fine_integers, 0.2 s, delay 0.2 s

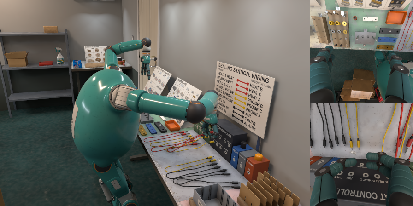R 485 -273 118, 1 -10 -99, -6 99 -10, 19, tips 0 -19 129, 12 18 131, -12 18 130. L 300 360 336, 0 0 -100, 0 -100 0, 126, tips 0 75 145, 12 -74 147, -12 -74 147. Base. Camera -164 -1268 733, 29 89 -34, 95 -31 1
48548,-27302,11765,-1025,31253,-1605,1949,0,-1890,12917,1152,1761,13078,-1151,1776,13038,29993,36020,33646,31386,30,-10,12610,0,7514,14544,1151,-7404,14655,-1152,-7404,14655,0,0,0

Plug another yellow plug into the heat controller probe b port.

47384,-29762,7210,-1130,31270,-2587,1973,0,-1938,12923,1151,1810,13084,-1151,1808,13047,30004,36024,33639,31393,29,-3,12610,0,7514,14544,1151,-7404,14655,-1152,-7404,14655,26,2,5
